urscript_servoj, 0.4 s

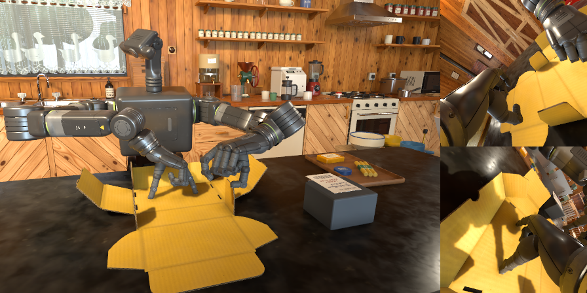R joints 105 31 -90 95 104 -55 -29, 516 -4 12, 15 0 -99, 3 100 0, 73, tips 15 -13 123, 15 107 123, 6 43 75, -10 40 66, -21 39 59. L joints 95 21 -59 46 117 -69 -68, 690 73 95, 22 -40 -89, -10 90 -43, 30, tips 15 -16 107, 16 -78 108, 6 -43 75, -10 -41 66, -21 -39 59. Torso joints 176. Base. Camera 1272 -116 353, -92 29 -27, 30 95 1
servoj([1.8397, 0.5354, -1.5755, 1.6598, 1.8174, -0.9605, -0.5089]) # right
rq_move(61) # right
set_thumb([0.015, -0.013, 0.123]) # right
set_index([0.015, 0.107, 0.123]) # right
set_middle([0.006, 0.043, 0.075]) # right
set_ring([-0.010, 0.040, 0.066]) # right
set_little([-0.021, 0.039, 0.059]) # right
servoj([1.6506, 0.3736, -1.0290, 0.7990, 2.0412, -1.2085, -1.1782]) # left
rq_move(176) # left
set_thumb([0.015, -0.016, 0.107]) # left
set_index([0.016, -0.078, 0.108]) # left
set_middle([0.006, -0.043, 0.075]) # left
set_ring([-0.010, -0.041, 0.066]) # left
set_little([-0.021, -0.039, 0.059]) # left
set_torso([0.176])
set_base([0.000, 0.000, 0.0000])

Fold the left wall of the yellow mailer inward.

servoj([1.8215, 0.5327, -1.5935, 1.6555, 1.8059, -0.9563, -0.5127]) # right
rq_move(101) # right
set_thumb([0.021, 0.005, 0.127]) # right
set_index([0.018, 0.091, 0.127]) # right
set_ring([-0.011, 0.040, 0.066]) # right
servoj([1.6323, 0.3716, -1.0260, 0.7955, 2.0386, -1.2011, -1.1951]) # left
rq_move(175) # left
set_middle([0.006, -0.043, 0.074]) # left
set_torso([0.175])
set_base([0.000, 0.000, -0.0003])
